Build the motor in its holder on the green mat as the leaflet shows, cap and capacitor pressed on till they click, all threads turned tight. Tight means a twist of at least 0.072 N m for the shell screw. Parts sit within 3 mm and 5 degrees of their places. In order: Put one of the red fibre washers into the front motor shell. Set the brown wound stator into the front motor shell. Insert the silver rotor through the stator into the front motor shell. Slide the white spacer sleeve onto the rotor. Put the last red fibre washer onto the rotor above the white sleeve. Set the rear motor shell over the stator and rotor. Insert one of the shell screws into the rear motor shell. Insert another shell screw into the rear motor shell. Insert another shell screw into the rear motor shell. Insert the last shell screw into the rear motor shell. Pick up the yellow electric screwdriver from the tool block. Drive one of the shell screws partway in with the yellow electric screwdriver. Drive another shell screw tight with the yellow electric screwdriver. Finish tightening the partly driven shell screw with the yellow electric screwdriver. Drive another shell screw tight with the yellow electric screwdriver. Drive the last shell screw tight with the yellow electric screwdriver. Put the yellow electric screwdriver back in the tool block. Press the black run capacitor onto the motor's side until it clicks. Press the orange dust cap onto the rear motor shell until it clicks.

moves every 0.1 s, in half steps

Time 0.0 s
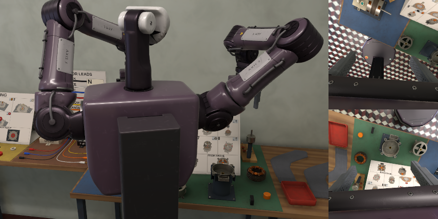C520 R575600524500600500402500479110e588525449 L470598543500600500598500521110e429511470

R498498496 L498498496
B499498502
B496491507
B492482515
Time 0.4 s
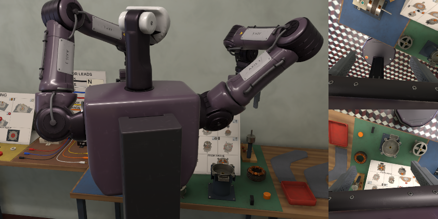C520 R576600525500600500403500478110e590525449 L470598542500600500597500522110e431511469

B489473522
B486465527
B483458532
B481453537
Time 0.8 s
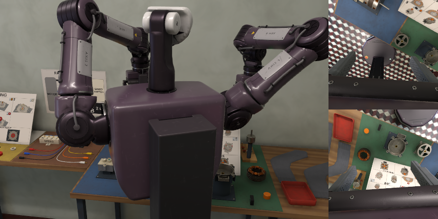C520 R586600530500600500405500469110e604525455 L479598537500600500595500531110e444511462

B480450541
B480448543
B479447543
B479447541
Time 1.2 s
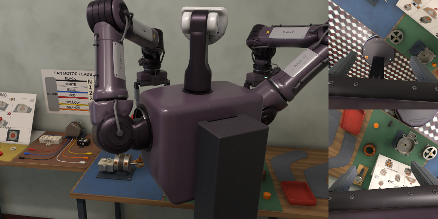C520 R597600538500600500410500457110e624525467 L490598532500600500590500543110e465511453

B480450540
B482454537
B484460532
L493500497 B486466527
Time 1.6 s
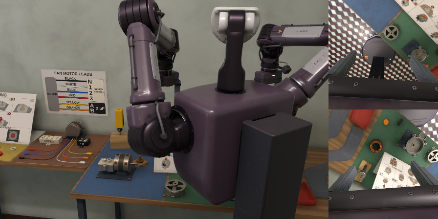C520 R606600547500600500415500448110e641524479 L501598529500600500585500553110e484511447

B489474521
B493482515
B496491508
B497496504
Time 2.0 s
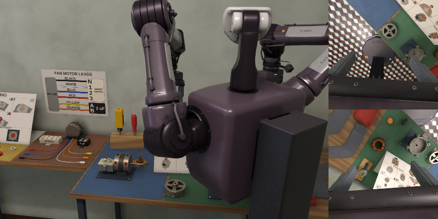C520 R608600550500600500417500444110e648524485 L504598528500600500583500556110e492511445

B492492508
B484484517
B475475525
B468467532
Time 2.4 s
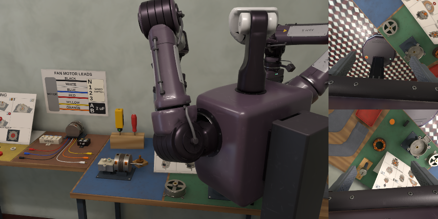C520 R611600550501600500420500439110e655525487 L508598522500600500579500561110e501510440

B463461538
B460457542
B458454545
B457453546
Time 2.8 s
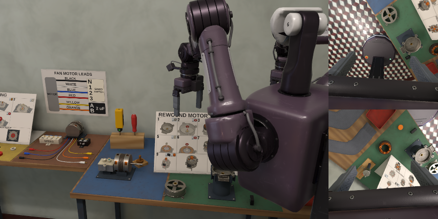C520 R623600553500600500429500429110e672525495 L525598511500600500571500571110e526511430

B458454546
B460456544
B463460539
B467466534
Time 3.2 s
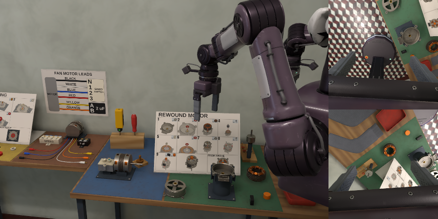C520 R632600557500600500439500421110e688525507 L540598503500600500561500579110e552511422

B473473528
B481480520
B489488512
hold
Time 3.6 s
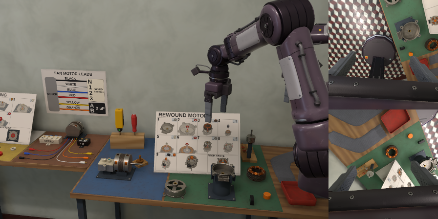C520 R636600559500600500443500418110e696524513 L547598500500600500556500583110e566511419

hold
hold
hold
hold
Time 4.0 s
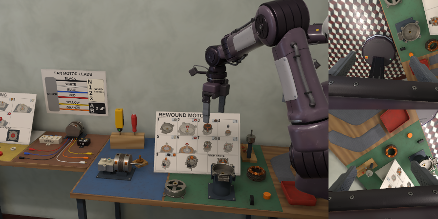C520 R634600558500600500443500418110e696525513 L545598500500600500557500583110e566511419

hold
hold
hold
hold
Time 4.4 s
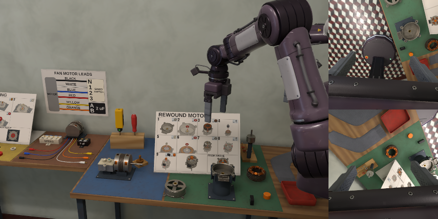C520 R635600559500600500443500418110e696525513 L546598500500600500557500582110e566511419

hold
L505480491500498500500
L511460482500494500500
L522452463500484500500
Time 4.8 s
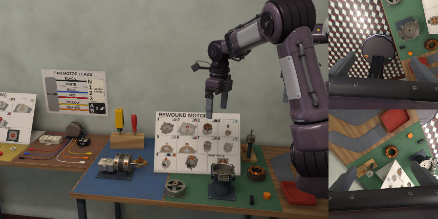C520 R635600559500600500443500418110e696525513 L548593498500600500553500585110e567509417

L531456440500472500500
L535464431500468500500
L536470427500468500500e486494434
L536478429500468500500e468502440
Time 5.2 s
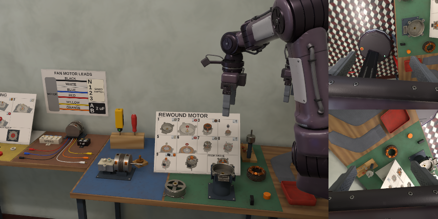C520 R635600558500600500443500418110e696525513 L554586485500600500535500594110e567506402

L534490436500470500500e461508450
L524510457498478499500e459512475
L512524476498490499500e461514498
L505518491
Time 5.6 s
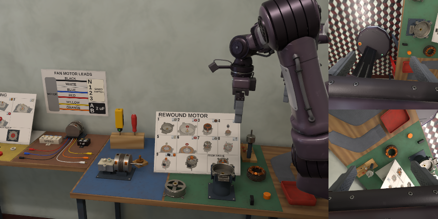C520 R635600559500600500443500418110e696524513 L560588475500600500519500598110e559509394

hold
L501500496500498500500
hold
hold
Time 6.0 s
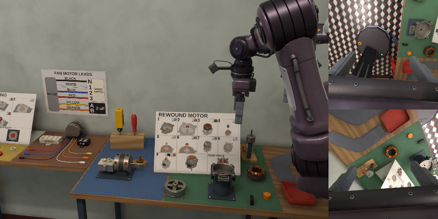C520 R635600559500600500443500418110e696525513 L560588475500600500518500598110e558509394

hold
hold
hold
L501498496
L502498494
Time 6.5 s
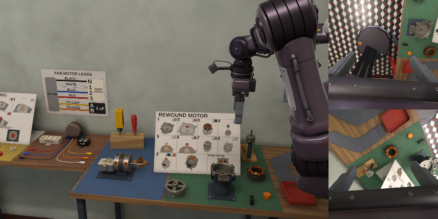C520 R635600559500600500443500418110e696524513 L560588475500600500518500598110e558509394

hold
hold
hold
R501498498
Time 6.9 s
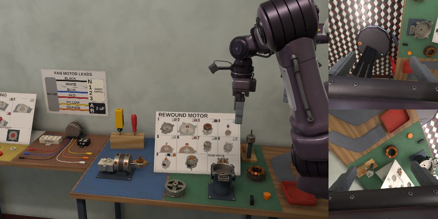C520 R635600559500600500443500418110e696524513 L560588475500600500518500598110e558509394

R501500502499500502500
R506500510500500506500
R507502519501502511500e518522509
R510504525501502513500e523530514
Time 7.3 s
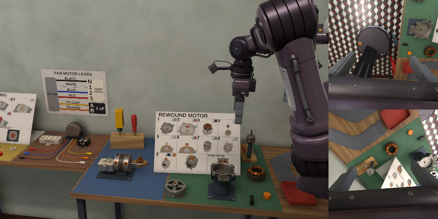C520 R636600562494600500443497418110e698527514 L560588475500600500518500598110e558509394

R514510533500502516500e526536517
R516516541499502518500e530544520
R519524546499500518500e531554525
R520536549501500519500e530562527
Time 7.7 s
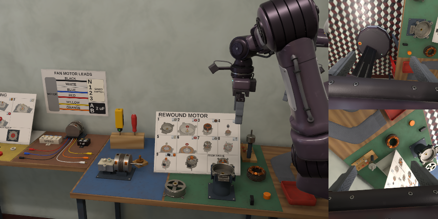C520 R640605572480598499443488419110e705537518 L560588475500600500518500598110e558509394

R518546550501498519500e527566530
R516556550499496518500e519572536
R512568547498494514500e512576540
R505580543499492510500e505578545
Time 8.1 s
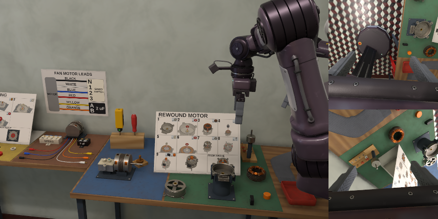C520 R643620584468595496449479417110e710553525 L560588475500600500518500598110e558509394

R498588539500490508500e496576545
R489590532499486504500e485572548
R484592529500482500500e474566551
R481588526503478497500e466560551
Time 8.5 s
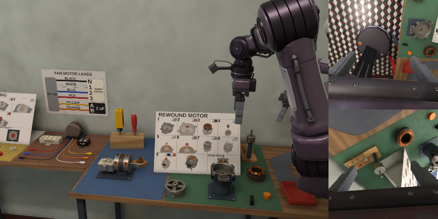C520 R640641592466594491460477411110e707569536 L560588475500600500518500598110e558509394

R479582523505476491500e462548550
R478574521507474489500e452538547
R480566522507472488500e450528547
R483550524510472484500e447518544
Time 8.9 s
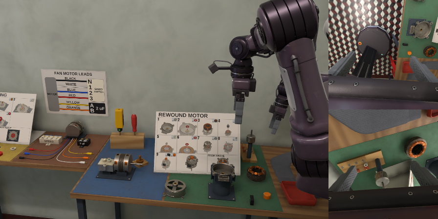C520 R636657597477597489478484404110e697577546 L560588475500600500518500598110e558509394

R486538527511474482500e449512536
R492528529511476482500e452508531
R497520528512476485500e458504526
R499510527512480485500e461496521 Le498498508
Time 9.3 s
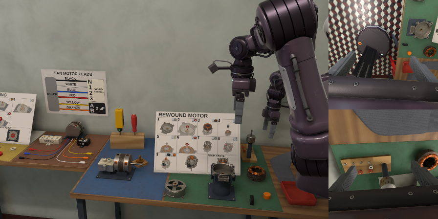C520 R634663604491599494495494400110e687579552 L560588475500600500518500598110e558509394

R502502525510484486500e466494520
R502494525509486488500e467492516 Le500502506
R504498516507490489500e475496510
R502496509506494493500e484498506
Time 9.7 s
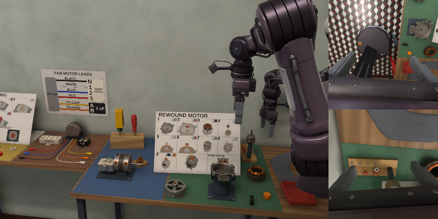C520 R634663609499600499504499400110e682578555 L560588475500600500518500598110e558509394

R503496503e491498504
Re493498502
L501500496
hold
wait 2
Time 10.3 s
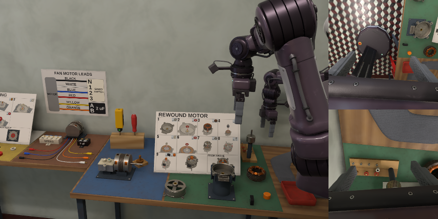C520 R634663610500600500504500400110e681578556 L560588475500600500518500598110e557509394

hold
R500496494
hold
R502496494
hold
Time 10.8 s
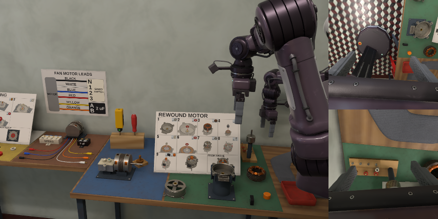C520 R634663609500600500504500400110e682578555 L560588475500600500518500598110e557509394

hold
R492492506500494500460
R481490518500488500460
R465516530500482500460
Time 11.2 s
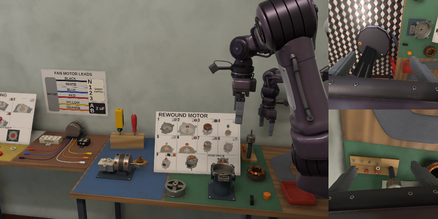C520 R632662611500600500509500400110e679577557 L560588475500600500518500598110e557509394

R456548540500476500500
R451564545500472500500e398512527
R452566547502474501460e388518518
R454558548502482501460e374536506
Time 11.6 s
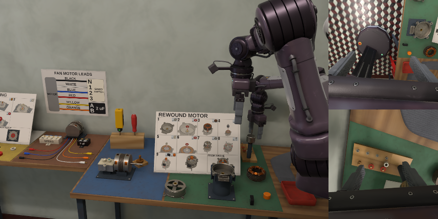C520 R622675622500600499528499404068e657580562 L559588475500600500518500598110e558509394

R459550539502492501460e371554495
R465530522502508501469e400548488
R475512508502526501500e431534486
R482510499502534501500e450532485
